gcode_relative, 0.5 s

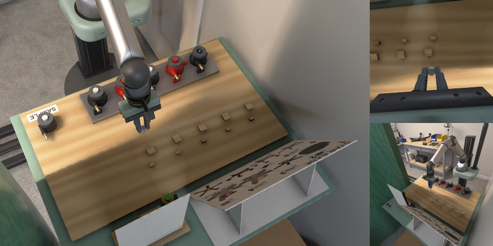R 659 -101 908, 17 -1 -98, 0 -100 1, 17. Camera 1214 -358 1988, -41 30 -86, 49 87 7

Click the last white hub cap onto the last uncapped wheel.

G91 G1 X-62.7 Y98.9 Z-0.2 A0.0 B0.0 C0.0 S7.9
